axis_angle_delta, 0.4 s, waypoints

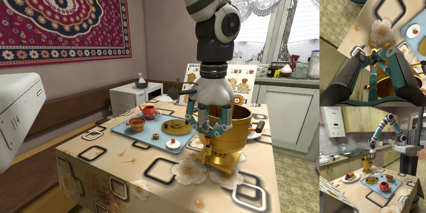R 533 -51 927, 3 2 -100, 94 34 4, 9, tips 0 -3 143, 14 -5 140, 9 15 145, -9 15 145, -15 -5 140. Base. Camera 249 -301 1135, 45 82 -35, 87 -49 -3

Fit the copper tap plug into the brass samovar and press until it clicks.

position: 0.0 0.0 -0.2; rotation: 0.06 -0.94 0.34 0.2; gripper: 0.0; thumb: 0.0 1.1 -0.8; index: -0.2 0.1 0.0; middle: -0.3 -0.8 -0.4; ring: 0.3 -0.7 -0.4; little: 0.1 0.0 0.0
base: 0.0 0.0 0.0
